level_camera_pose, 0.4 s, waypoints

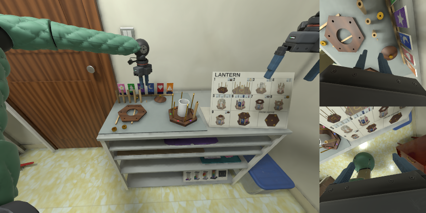R 431 126 349, 0 100 0, 99 0 -16, 110. L -98 289 635, 1 100 0, 61 0 79, 32. Base. Camera 447, 0 59 81, 100 0 0
R608532337500600500599500484110 L475572409501600500561500579032 B500500500

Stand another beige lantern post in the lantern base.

L465578415500600500561500579032
